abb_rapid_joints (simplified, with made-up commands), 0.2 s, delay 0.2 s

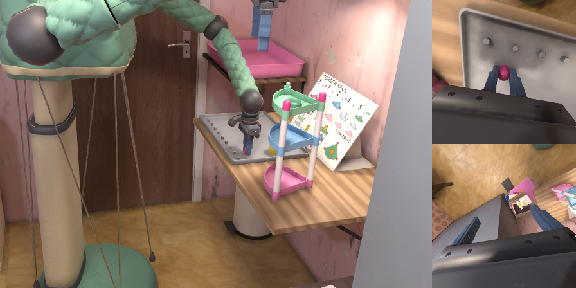R joints -59 85 85 102 93 -116 8, 523 -763 1463, 0 0 -100, 0 100 0, 110. L joints 58 31 -99 101 -123 72 -87, 618 38 822, 0 0 -100, -26 96 0, 24. Torso joints 915. Base. Camera 382 -1832 1712, 5 91 -42, 100 -3 5
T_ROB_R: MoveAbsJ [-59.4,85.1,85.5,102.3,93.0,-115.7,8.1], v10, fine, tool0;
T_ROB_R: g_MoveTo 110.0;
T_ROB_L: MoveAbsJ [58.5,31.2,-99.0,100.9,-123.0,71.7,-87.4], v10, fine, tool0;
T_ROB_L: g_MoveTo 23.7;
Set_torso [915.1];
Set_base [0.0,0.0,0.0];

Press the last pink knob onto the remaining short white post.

T_ROB_L: MoveAbsJ [59.9,31.9,-98.3,103.1,-121.8,73.4,-86.8], v50, fine, tool0;
T_ROB_L: g_MoveTo 0.0;
